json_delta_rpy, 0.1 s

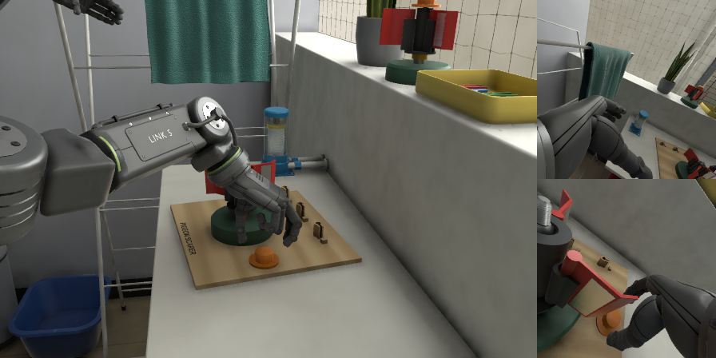R 602 -265 903, 0 0 -100, 92 -40 0, 55, tips 13 5 104, 20 73 106, 6 73 105, -8 34 55, -18 33 50. L 431 266 1209, 36 -78 -51, -90 -44 5, 81, tips 13 10 103, 18 -89 104, 3 -89 105, -11 -90 102, -24 -88 86. Base. Camera 354 -866 1257, 36 86 -37, 92 -38 1

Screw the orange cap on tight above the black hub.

{}
